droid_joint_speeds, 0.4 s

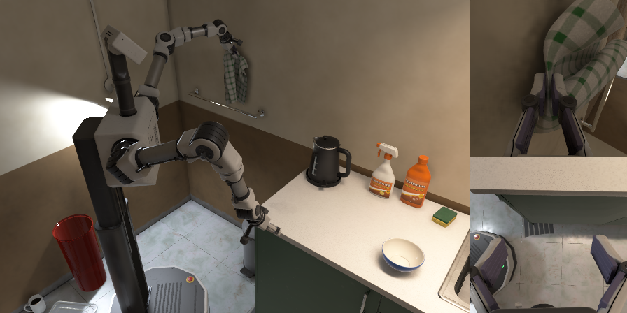R joints 124 24 110 93 -20 -161, 568 -272 127, 38 43 -82, 75 -66 0, 96. L joints 166 55 62 -67 -61 -64, 522 788 488, 41 40 -82, -58 -58 -57, 7. Torso joints 832. Camera 414 -1326 1128, 3 85 -53, 100 -6 -3

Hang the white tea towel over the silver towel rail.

[0.01, 0.00, 0.01, 0.02, 0.00, -0.02, 0.00, 0.00, 0.00, -0.01, 0.01, 0.00, -0.01, 0.93, 0.000]
